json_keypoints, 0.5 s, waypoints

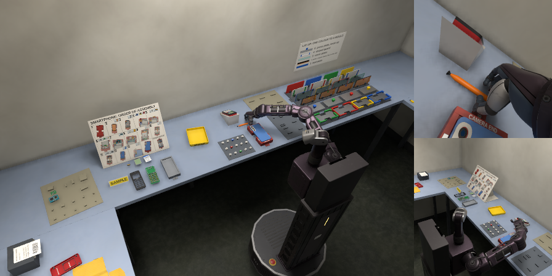R 652 15 831, 1 15 -99, 100 -4 0, 15, tips 14 20 90, 14 59 92, 5 37 62, -8 34 56, -18 33 50. Base. Camera -629 954 2276, 63 -31 -72, -43 -90 1
{"arm": {"points": [651.5, -4.0, 950.1, 634.6, 15.2, 831.5, 669.6, 13.9, 831.5], "thumb": [13.9, 20.0, 90.3], "index": [14.0, 58.7, 91.9], "middle": [5.3, 36.5, 62.4], "ring": [-8.5, 33.8, 55.6], "little": [-18.2, 33.3, 50.2]}, "base": [0.0, 0.0, 0.000]}

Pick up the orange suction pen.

{"arm": {"points": [651.0, -5.8, 933.8, 634.3, 13.9, 815.3, 669.6, 12.7, 815.3], "thumb": [13.9, 19.8, 90.4], "index": [14.1, 59.3, 91.4], "middle": [5.3, 36.6, 63.2], "ring": [-8.5, 33.8, 56.3], "little": [-18.0, 33.3, 50.3]}, "base": [-0.2, -0.1, 0.000]}
